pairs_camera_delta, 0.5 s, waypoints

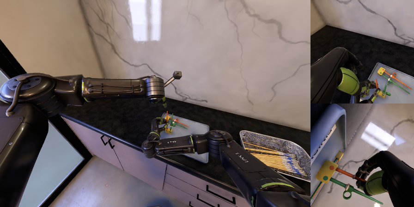R 69 123 663, 81 -24 54, -58 -51 64, 3, tips 13 37 124, 23 54 125, 6 55 125, -10 43 55, -22 42 51. L 40 -2 548, 40 58 71, 44 56 -70, 13, tips 15 -27 124, 15 -66 125, 6 -44 74, -10 -40 66, -21 -39 60. Base. Camera 607, 0 -78 -62

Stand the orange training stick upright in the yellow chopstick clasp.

R: position x=+0 y=+1 z=+0 rotation rx=-0.5 ry=+0.1 rz=-0.1 grip=+7 thumb thumb_x=+0 thumb_y=-5 thumb_z=+0 index index_x=+0 index_y=+5 index_z=+0 middle middle_x=+0 middle_y=+5 middle_z=+0 ring ring_x=+0 ring_y=+0 ring_z=+0 little little_x=+0 little_y=+0 little_z=+0 | L: position x=+1 y=+0 z=+0 grip=-1 thumb thumb_x=+0 thumb_y=+0 thumb_z=+0 index index_x=+1 index_y=+1 index_z=+0 middle middle_x=+0 middle_y=+0 middle_z=+0 ring ring_x=+0 ring_y=-1 ring_z=+0 little little_x=+0 little_y=+0 little_z=+0 | base forward=+0 left=+0 turn_left=+0.0
